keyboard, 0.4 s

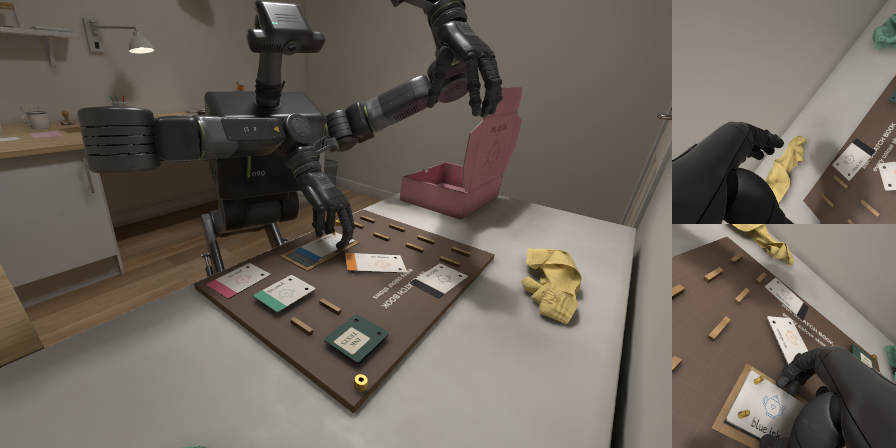R 2 326 649, 0 100 -1, 72 -1 -69, 51, tips 15 13 124, 24 79 125, 7 80 125, -10 40 66, -21 39 60. L 215 54 653, 0 100 0, -47 0 88, 96, tips 15 12 123, 21 -106 124, 4 -106 125, -13 -107 122, -28 -104 102. Camera 1121, 2 42 91, 100 -4 0

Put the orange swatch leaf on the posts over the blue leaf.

R> d24 r30 s18 e10 j1
